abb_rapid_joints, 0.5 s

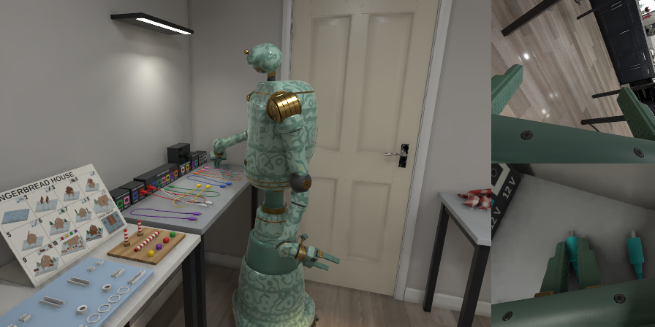R joints -27 50 15 84 32 -71 -71, 220 -709 876, 6 -64 -77, -100 -8 0, 11. L joints -17 -3 13 39 3 -105 71, -166 320 691, -90 31 -32, -2 69 72, 110. Torso joints 461. Base. Camera 401 1371 1437, -18 -95 -26, -98 18 1
T_ROB_R: MoveAbsJ [-27.3,49.6,14.8,84.0,31.8,-71.5,-70.6], vmax, fine, tool0;
T_ROB_R: g_MoveTo 11.1;
T_ROB_L: MoveAbsJ [-17.3,-3.1,13.5,39.4,3.1,-105.5,71.0], vmax, fine, tool0;
T_ROB_L: g_MoveTo 110.0;
Set_torso [460.8];
Set_base [0.0,0.0,0.0];

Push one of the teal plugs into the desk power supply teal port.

T_ROB_R: MoveAbsJ [-36.9,58.2,25.4,89.3,53.0,-75.8,-83.2], vmax, fine, tool0;
T_ROB_R: g_MoveTo 0.0;
Set_base [0.2,0.0,0.0];
